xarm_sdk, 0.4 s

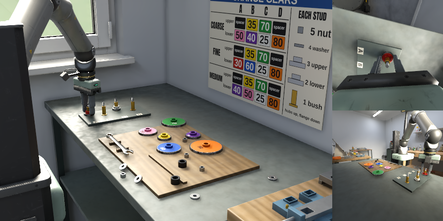R 527 -366 36, 0 0 -100, 95 30 0, 33. Base. Camera -875 54 506, 84 -45 -32, -48 -88 -1
arm.set_servo_cartesian([526.5, -366.4, 35.7, -179.9, -0.3, 107.7])
arm.set_gripper_position(251)
base.move(0.0, 0.0, 0.0)

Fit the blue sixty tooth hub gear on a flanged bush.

arm.set_servo_cartesian([525.8, -367.1, 66.0, -179.9, -0.3, 107.7])
